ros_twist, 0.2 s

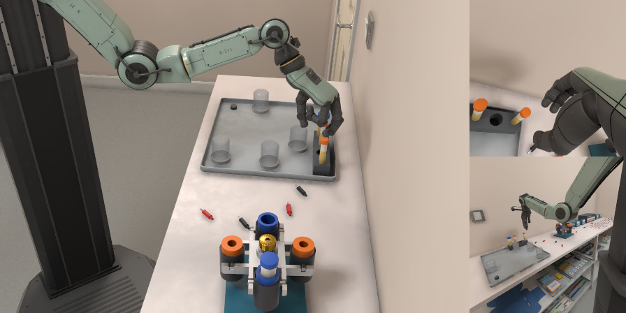R 490 555 175, 0 -1 -100, 90 44 0, 45, tips 20 24 148, 31 88 150, 8 89 150, -13 48 80. Base. Camera 1317 -233 883, -68 44 -58, 54 84 0

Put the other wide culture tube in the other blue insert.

twist: {linear: {x: -0.150, y: 0.187, z: -0.026}, angular: {x: 0.03, y: 0.00, z: 0.32}}
gripper: {position: 0.045}
thumb: {thumb_x: 0.000, thumb_y: 0.000, thumb_z: 0.000}
index: {index_x: 0.000, index_y: 0.000, index_z: 0.000}
middle: {middle_x: 0.000, middle_y: 0.000, middle_z: 0.000}
ring: {ring_x: 0.000, ring_y: 0.000, ring_z: 0.000}
cmd_vel: {linear: {x: 0.000, y: 0.000}, angular: {z: 0.00}}
